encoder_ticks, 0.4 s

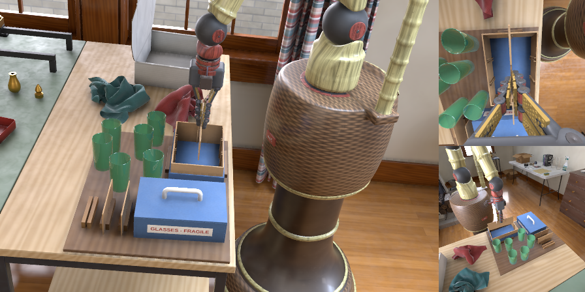R joints -4 5 36 113 -5 27 -61, 447 18 924, -1 -4 -100, -94 35 0, 2. Torso joints 259. Camera 928 1211 1729, -34 -75 -57, -93 35 11
2003,2103,2459,3330,1992,2358,1352,2,259

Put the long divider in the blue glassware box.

2001,2116,2467,3323,1990,2344,1357,0,259
